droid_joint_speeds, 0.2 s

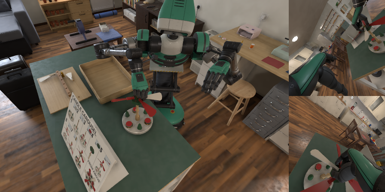R joints 115 56 -75 105 83 -79 30, 567 -175 232, 1 0 -100, 94 34 0, 11, tips 15 28 124, 15 65 126, 7 43 74, -10 40 65, -21 39 60. L joints 78 38 -20 114 64 -90 1, 556 149 310, 42 -6 -90, -65 67 -35, 96, tips 15 12 123, 21 -106 124, 4 -106 125, -13 -107 122, -28 -104 102. Torso joints 153. Base. Camera 1109 -154 834, -67 -2 -74, -5 100 2

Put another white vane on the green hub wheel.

[0.03, -0.02, 0.02, -0.03, 0.02, -0.04, -0.01, 0.88, 0.000, 0.000, 0.000, 0.000, 0.000, 0.000, 0.000, 0.000, 0.000, 0.000, 0.000, 0.000, 0.000, 0.000, 0.000, 0.00, 0.00, 0.00, 0.00, 0.00, 0.00, 0.00, 0.00, 0.000, 0.000, 0.000, 0.000, 0.000, 0.000, 0.000, 0.000, 0.000, 0.000, 0.000, 0.000, 0.000, 0.000, 0.000, 0.000, 0.000, 0.000, 0.00]
